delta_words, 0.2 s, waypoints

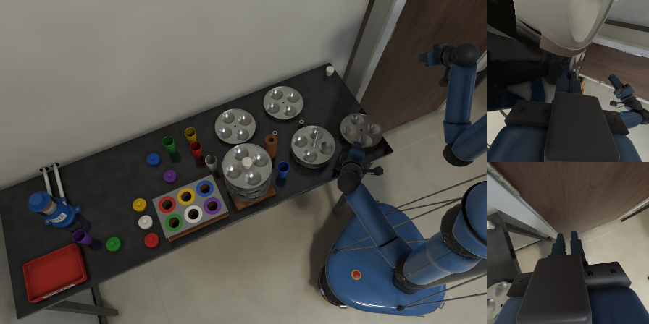R 651 1074 933, -9 76 64, 98 -5 20, 14. L 387 1204 629, 33 45 83, 17 -89 42, 5. Base. Camera 1234, -3 90 43, 100 3 0

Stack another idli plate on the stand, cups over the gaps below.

R right 0 L up 21 tipaway 5 tipright 2 close 5 B500500500
